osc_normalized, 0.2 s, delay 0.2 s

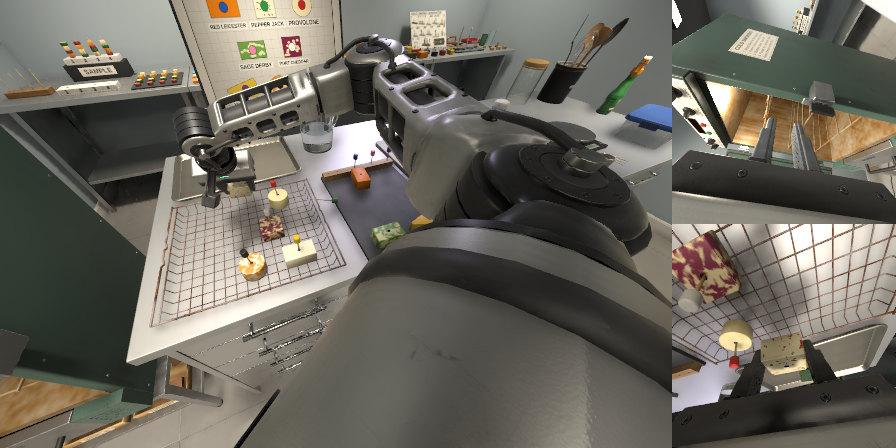R 542 -275 93, 36 -31 -88, 65 76 0, 50. L 398 215 140, 100 0 0, 0 0 -100, 22. Base. Head -54 48. Camera 87 -63 442, 40 -54 -74, -80 -59 0

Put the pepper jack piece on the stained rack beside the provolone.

[0.003, 0.005, -0.115, -0.008, -0.007, 0.016, 0.14, 0.000, 0.000, 0.000, 0.000, 0.000, 0.000, 0.60, 0.000, 0.000, 0.000, 0.000, 0.000]
